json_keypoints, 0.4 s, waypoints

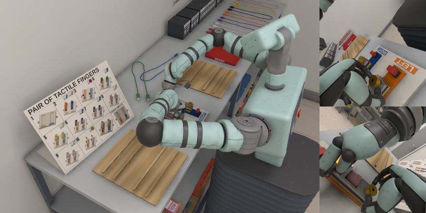R 473 58 905, 0 0 -100, 6 100 -1, 15, tips 13 19 91, 15 57 92, 5 36 54. L 393 56 903, 0 2 -100, 9 100 1, 15, tips 15 -19 91, 14 -57 92, 6 -37 54. Base. Camera 11 926 1847, 36 -64 -68, -87 -50 1
{"right": {"points": [473.4, 58.5, 1025.0, 472.2, 40.4, 905.0, 474.1, 75.4, 904.9], "thumb": [12.7, 19.1, 91.2], "index": [14.6, 57.2, 91.8], "middle": [5.3, 36.4, 53.8]}, "left": {"points": [393.5, 54.0, 1023.4, 394.9, 73.3, 903.6, 391.9, 38.3, 903.1], "thumb": [15.1, -19.4, 91.3], "index": [14.1, -57.4, 92.2], "middle": [5.6, -36.9, 53.7]}, "base": [0.0, 0.0, 0.000]}

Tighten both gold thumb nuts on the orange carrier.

{"right": {"points": [473.4, 59.1, 1024.7, 480.9, 42.2, 904.8, 465.4, 74.6, 904.6], "thumb": [13.7, 19.9, 90.7], "index": [14.1, 58.7, 91.8], "middle": [5.3, 36.4, 59.1]}, "left": {"points": [392.5, 56.4, 1024.3, 383.2, 72.5, 904.4, 400.8, 41.5, 904.2], "thumb": [14.2, -19.5, 90.8], "index": [14.0, -58.8, 91.7], "middle": [5.5, -36.3, 59.8]}, "base": [0.0, 0.2, 0.000]}
